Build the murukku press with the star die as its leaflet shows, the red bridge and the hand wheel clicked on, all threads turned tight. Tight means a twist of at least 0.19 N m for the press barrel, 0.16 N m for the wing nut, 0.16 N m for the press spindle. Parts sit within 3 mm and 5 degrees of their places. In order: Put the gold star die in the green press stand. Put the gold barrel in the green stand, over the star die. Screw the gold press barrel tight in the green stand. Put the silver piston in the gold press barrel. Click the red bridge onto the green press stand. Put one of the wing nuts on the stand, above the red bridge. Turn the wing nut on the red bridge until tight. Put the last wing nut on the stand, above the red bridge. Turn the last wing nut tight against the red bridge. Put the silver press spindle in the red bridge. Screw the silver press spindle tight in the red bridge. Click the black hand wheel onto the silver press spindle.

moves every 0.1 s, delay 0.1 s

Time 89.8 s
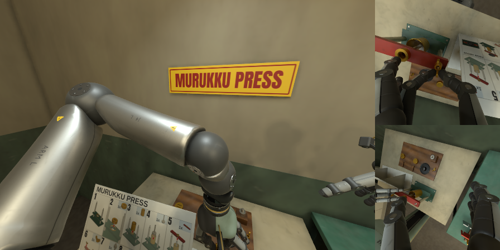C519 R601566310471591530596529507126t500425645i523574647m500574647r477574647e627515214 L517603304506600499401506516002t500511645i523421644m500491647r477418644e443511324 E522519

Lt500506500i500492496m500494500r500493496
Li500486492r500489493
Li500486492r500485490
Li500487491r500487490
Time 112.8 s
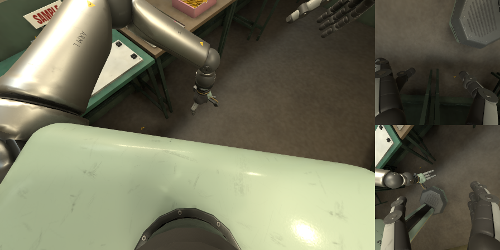C569 R579550341465591522591529529126t500425645i523574647m500574647r477574647e626498253 L516655337500600500429500429091t500555644i523402633m500446646r477398630e457537335 E509569

R499507499e499509502 L499507499e501509500
R499510499e498512502 L499510499e501512500
R498513499e499514502 L500513500e501515500
R498516499e499517502 L499517499i500496496e501519500
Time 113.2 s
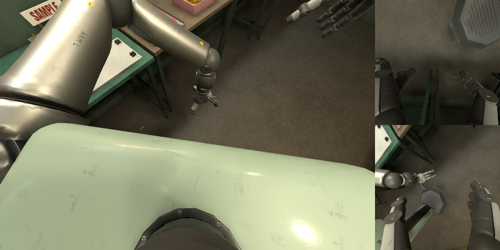C569 R579550341465591522591529529126t500425645i523574647m500574647r477574647e626498253 L516655337500600500429500429091t500555644i523402633m500446646r477398630e457536336 E509569

R499519499e499520502 L499519499e501521500
R499522499e500522502 L499522499i500494494e501524500
R499525499e501523502 L499525500e502526500
R499523499e501522502 L499524500e502524500
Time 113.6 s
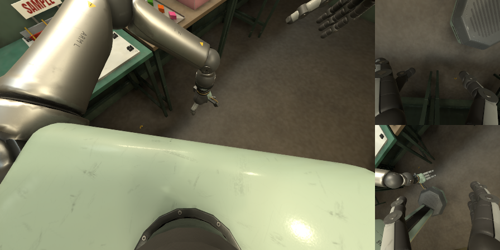C569 R579550341465591522591529529126t500425645i523574647m500574647r477574647e627498254 L516656337500600500429500429091t500555644i523402633m500446646r477398630e457537336 E509569

R499521499e500521502 L499521499i500496496e501522500
R498519499e499520502 L500519499e501521500
R498519499e499520502 L499519499e501521500
R499519499e499520502 L499519500e501522500
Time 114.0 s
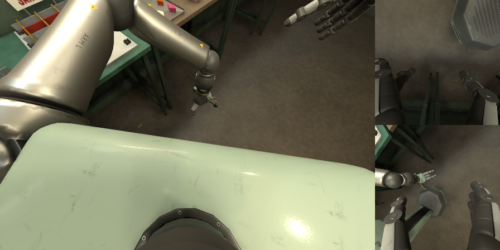C569 R579551341465591522591529529126t500425645i523574647m500574647r477574647e627498254 L517657337500600500429500429091t500555644i523401633m500446646r477398630e457537336 E509569

R499520499e499520502 L499520500e501522500
R499519499e499520502 L499519499i500496496e501521500
R499519499e499520502 L500519499e501521500
R499519499e499521502 L500519499e501522500
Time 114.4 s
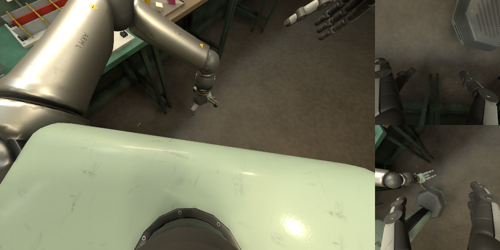C569 R579551341465591522591529529126t500425645i523574647m500574647r477574647e627498254 L516656337500600500429500429091t500555644i523402633m500446646r477398630e457538336 E509569

R499520499e499521502 L499520499e501522500
R499519499e499520502 L499520500i500496496e501521500
R499518499e499520502 L499519500e501521500
R498520499e499521502 L499520499e501522500
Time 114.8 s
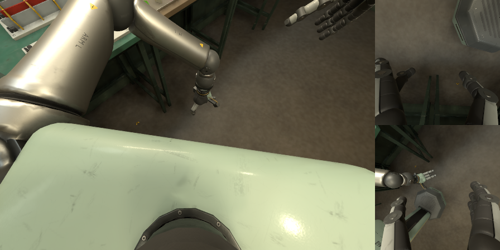C569 R579551341465591522591529529126t500425645i523574647m500574647r477574647e627498254 L516656338500600500429500429091t500555644i523402633m500446646r477398630e457537336 E509569

R498521499e499521502 L499520499e500523500
R499521499e500521502 L499521500i500496496e501523500
R499518499e499520502 L499519500e501521500
R499519499e499521502 L500520499e501521500
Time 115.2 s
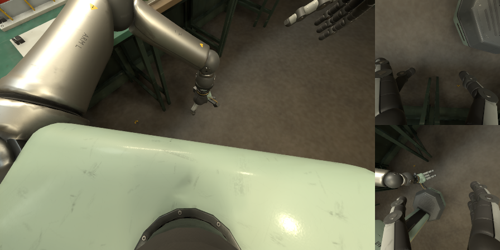C569 R579552341465591522591529529126t500425645i523574647m500574647r477574647e627498254 L516657338500600500429500429091t500555644i523402633m500446646r477398630e457538336 E509569

R499521499e500522502 L500522499e501524500
R499520499e499520502 L499520499i500496496e501522500
R499519500e499520502 L499519500e501521500
R499519499e499520502 L499519500e501521500
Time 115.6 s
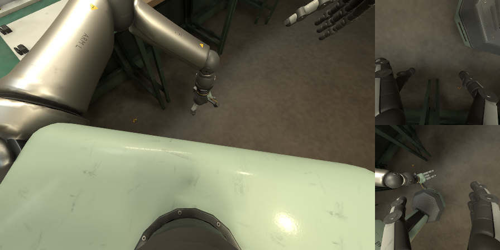C569 R579551341465591522591529529126t500425645i523574647m500574647r477574647e627498254 L516656337500600500429500429091t500555644i523402634m500446646r477398630e457538336 E509569

R499519499e499520502 L499519499e501521500
R499519499e499520502 L500519499i500496496e501521500
R499520499e500521502 L500521500e501522500
R499519499e500520502 L499520500e501521500
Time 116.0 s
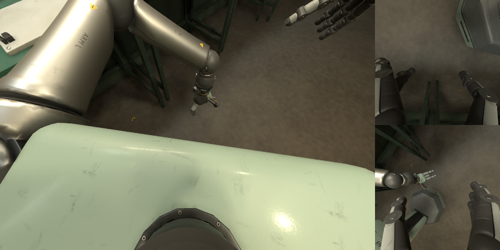C569 R579551341465591522591529529126t500425645i523574647m500574647r477574647e627498254 L517656338500600500429500429091t500555644i523403634m500446646r477398630e457537336 E509569

R499518499e499519502 L499517499e500520500
R499518499e499519502 L500517499i500496497e500520500
R499518500e499519502 L500519500e501520500
R499519500e499519502 L499520500e501521500
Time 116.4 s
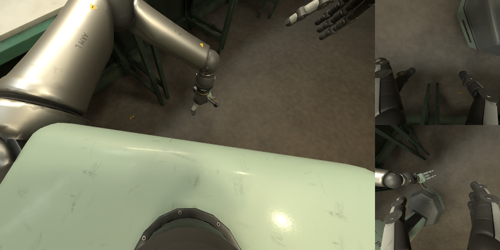C569 R579551341465591522591529529126t500425645i523574647m500574647r477574647e627498254 L517656338500600500429500429091t500555644i523402633m500446646r477398630e457538336 E509569

R499520499e500520502 L499519499i500496496e501521500
R499518499e500519501 L499518499e501520500
R499518499e499519501 L500518500i500496497e501520500
R499518499e499520502 L500519500i500497498e501521500
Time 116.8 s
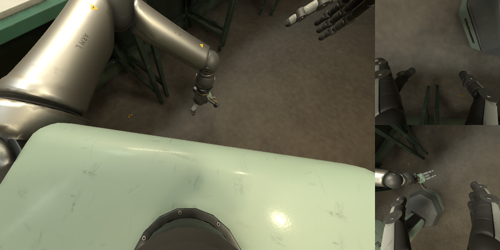C569 R579552341464591522591529529126t500425645i523574647m500574647r477574647e627498254 L516657337500600500429500429091t500555644i523401632m500446646r477398630e457538336 E509569

R499519499e499521502 L500520500i500497497e501522500
R499520499e499521502 L499520499e500522500
R499518499e499520501 L499518499i500498498e500520500
R499515499e498518501 L499515500e500518500
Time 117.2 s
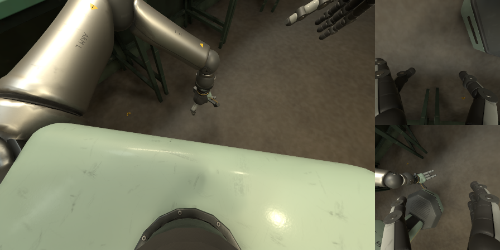C569 R579551341465591522591529529126t500425645i523574647m500574647r477574647e627498254 L516656337500600500429500429091t500555644i523400631m500446646r477398630e458537336 E509569

R499512500e497516502 L500512500e500516500
R499509499e498512502 L500510500
R499505499e500507501 L499506500
R499502499 L499503499
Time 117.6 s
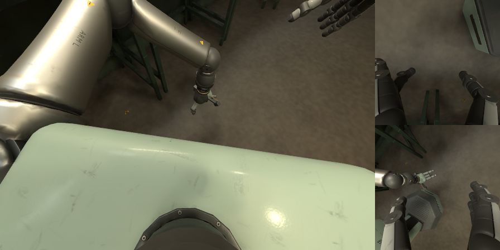C569 R579549341464591522591529529126t500425645i523574647m500574647r477574647e626498254 L517654338500600500429500429091t500555644i523399631m500446646r477398630e457537336 E509569

hold
hold
hold
R499501499
R499504499e499504501 L500503500e501505500
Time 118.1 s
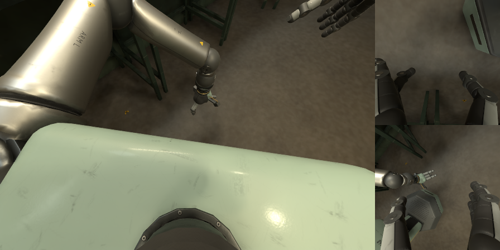C569 R579550341465591522591529529126t500425645i523574647m500574647r477574647e627498254 L516655338500600500429500429091t500555644i523399631m500446646r477398630e457538336 E509569

R499508500e499509501 L500508500e501510500
R499513500e499514502 L499514500e501515500
R499518499e500519502 L499518500e501520500
R499523499e501523501 L500523499e501524500
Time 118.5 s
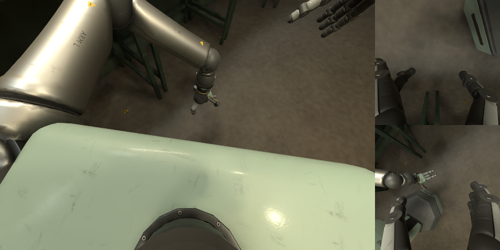C569 R579550341465591522591529529126t500425645i523574647m500574647r477574647e627498254 L517655338500600500429500429091t500555644i523399631m500446646r477398630e457537336 E509569

R499526499e501524501 L500526499e502526500
R499524499e501523501 L500524500e501525500
R500521499e500522502 L500521500e501523500
R500519500e500521502 L499520500e500522500
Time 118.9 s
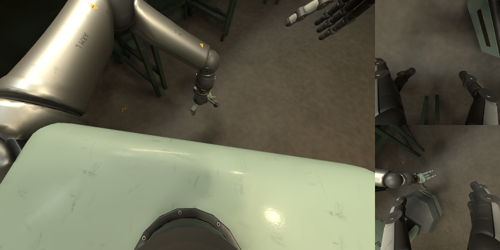C569 R579552341465591522591529529126t500425645i523574647m500574647r477574647e627499254 L517657338500600500429500429091t500555644i523399631m500446646r477398630e458539336 E509569

R499518500e499520502 L499519500e500521500
R499519500e499520501 L500519500e501521500
R499520499e500521501 L500520500e501522500
R499519499e500521501 L500520499e501521500
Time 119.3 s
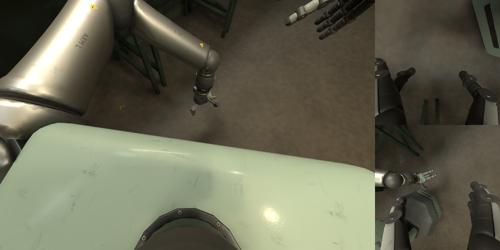C569 R579551341465591522591529529126t500425645i523574647m500574647r477574647e627499254 L517656338500600500429500429091t500555644i523399631m500446646r477398630e458539336 E509569

R499519499e499520501 L499520499e500521500
R499520500e499521501 L500519500e500522500
R500522500e500522502 L500521500e500523500
R500520499e500521502 L500520500e501522500
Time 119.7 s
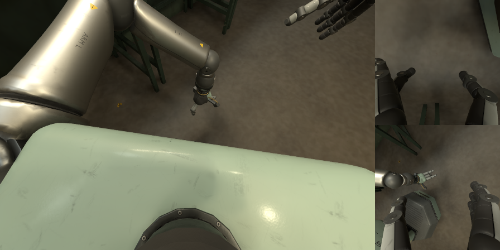C569 R579551341465591522591529529126t500425645i523574647m500574647r477574647e627499254 L517656338500600500429500429091t500555644i523399631m500446646r477398630e458539336 E509569

R499518499e500520501 L499520500e501521500
R499518499e499520501 L499519500e501520500
R499520500e499521501 L500520500e501521500
R500521500e499522501 L500520499e500523500
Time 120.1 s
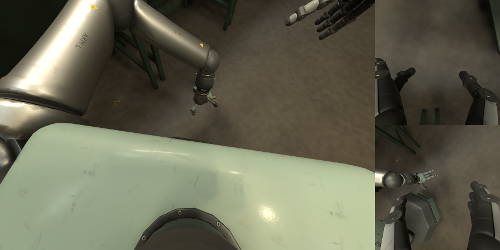C569 R579551341465591522591529529126t500425645i523574647m500574647r477574647e627499254 L516656338500600500429500429091t500555644i523399631m500446646r477398630e458539336 E509569

R499517500e499520501 L500517500e500521500
R499512499e498517501 L500513500e499516500
R499507499e498510501 L500507500
hold
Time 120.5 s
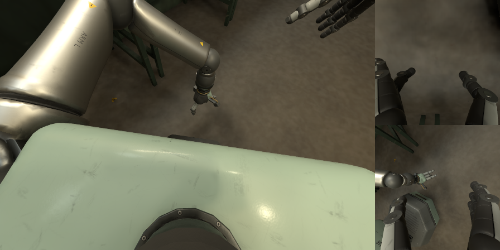C569 R579550342464591522591529529126t500425645i523574647m500574647r477574647e627498254 L517655338500600500429500429091t500555644i523399631m500446646r477398630e457538336 E509569

hold
hold
hold
hold
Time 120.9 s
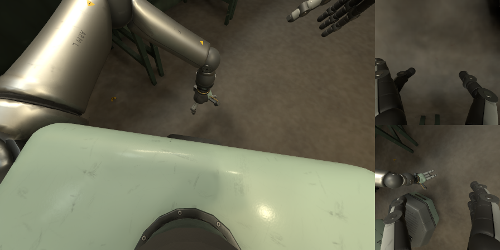C569 R579549342465591522591529529126t500425645i523574647m500574647r477574647e626498254 L517654338500600500429500429091t500555644i523399631m500446646r477398630e457537336 E509569

L483503503t500498500i500498498m500503500
L465505508t500494500m500507500
L452506511500499500500t500491500m500510499e454508505
L448507512t500489497i500498498m500511495
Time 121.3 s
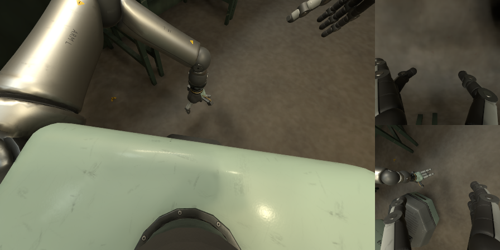C569 R579550342464591522591529529126t500425645i523574647m500574647r477574647e627498254 L507656340500600500430500429084t500552644i523399631m500451646r477398630e451537337 E509569

L446508512t500492496m500511491e449511499
L446507513t500494495m500511487e445512496
L444508513500499500500t500494493m500504493e443516492
L444507513t500494493m500504494e449513488
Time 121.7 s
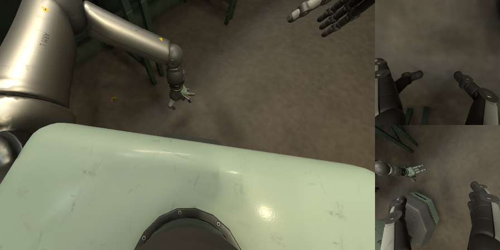C569 R579550341464591522591529529126t500425645i523574647m500574647r477574647e627499254 L484660346500600500430500429058t500542640i523400631m500466635r477398630e428542337 E509569

L445509512t500496494e452513486
L446507512t500498496m500502497e455511483
L445507512500499500500t500498496e460506482
Re500499501 L445507513t500498496e462507480
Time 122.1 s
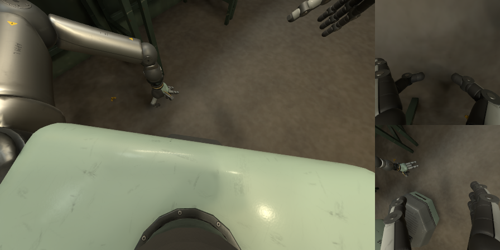C569 R579549341465591522591529529126t500425645i523574647m500574647r477574647e627498254 L460662351500600500431500428049t500536633i523400632m500468631r477398630e406546331 E509569

L445507513t500499501i500498498m500503499e465508479
L445508512t500501501m500499500e469506479
L447507513501499500500t500499499i500496497m500499500e474504481
L446507513e476509481
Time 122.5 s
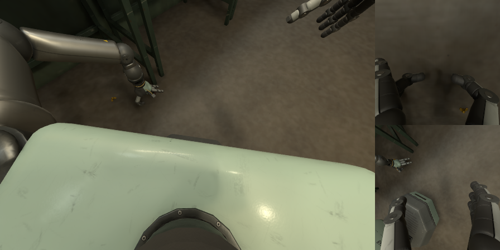C569 R579550342465591522591529529126t500425645i523574647m500574647r477574647e627499254 L437666357500600500431500427048t500535631i523401632m500469630r477398630e391550322 E509569

L445507512i500497498e479509482
L446506511
L445507512501499501500
L445508512
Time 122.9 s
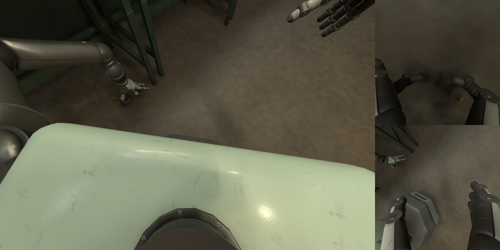C569 R579549342465591522591529529126t500425645i523574647m500574647r477574647e627498254 L413669362501600500432500427047t500533629i523397629m500468630r477398630e381552314 E509569

L446507512500499500500
L446507512
L447507512
L448506512
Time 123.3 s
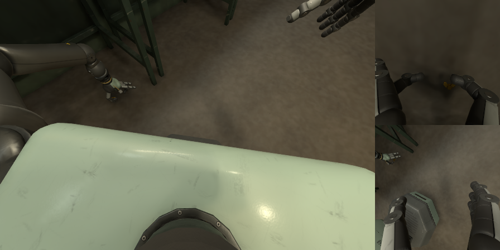C569 R579550342465591522591529529126t500425645i523574647m500574647r477574647e627498254 L390673368501600500433500426047t500533629i523398630m500468630r477398630e378554310 E509569

L458505509501499501500
L470504507
L484502504
L493500502
